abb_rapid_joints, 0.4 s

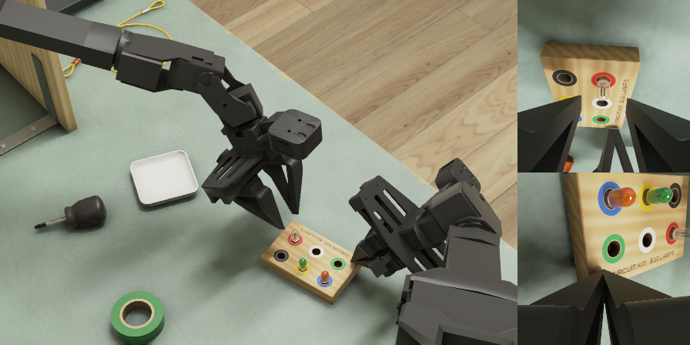R joints 28 25 101 46 51 -8, 418 -156 30, -9 58 -81, -9 81 58, 0. L joints 53 41 65 21 48 -41, 388 -62 59, 6 -53 -85, 99 12 -1, 28. Camera -96 -501 893, 46 46 -76, 69 -73 -2
T_ROB_R: MoveAbsJ [27.6,25.5,100.9,45.6,50.9,-8.2], vmax, fine, tool0;
T_ROB_R: g_MoveTo 0.0;
T_ROB_L: MoveAbsJ [53.3,41.1,65.1,21.4,47.6,-40.6], vmax, fine, tool0;
T_ROB_L: g_MoveTo 27.7;

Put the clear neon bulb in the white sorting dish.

T_ROB_R: MoveAbsJ [27.6,25.6,101.0,45.5,50.6,-8.2], vmax, fine, tool0;
T_ROB_L: MoveAbsJ [53.3,41.9,64.2,21.6,48.1,-41.5], vmax, fine, tool0;
